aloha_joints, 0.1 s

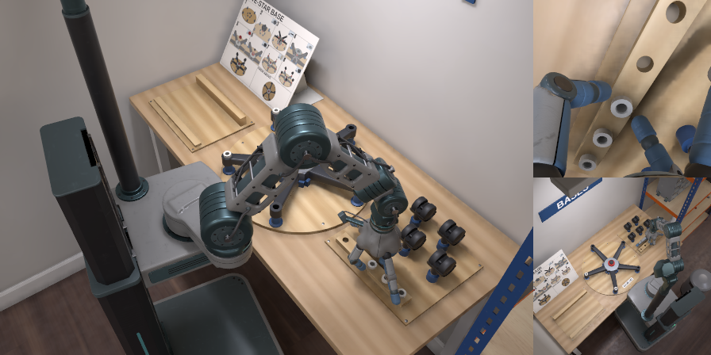R joints 75 -59 29 113 0 37 -10, 451 -266 33, 1 0 -100, 99 -12 1, 38, tips 0 -29 158, 124 0 138, 0 28 157, -124 0 138. Torso joints 585. Base. Camera -83 -820 1130, 27 63 -73, 91 -41 -1
[1.317, -1.026, 0.511, 1.975, 0.001, 0.648, -0.169, 0.24, 0.000, -0.029, 0.158, 0.124, 0.000, 0.138, 0.000, 0.028, 0.157, -0.124, 0.000, 0.138, 0.585, 0.000, 0.000, 0.000]

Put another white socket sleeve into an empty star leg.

[1.317, -1.026, 0.511, 1.976, 0.001, 0.648, -0.169, 0.18, 0.000, -0.024, 0.157, 0.123, 0.000, 0.139, 0.000, 0.024, 0.157, -0.124, 0.000, 0.138, 0.585, 0.000, 0.000, 0.000]
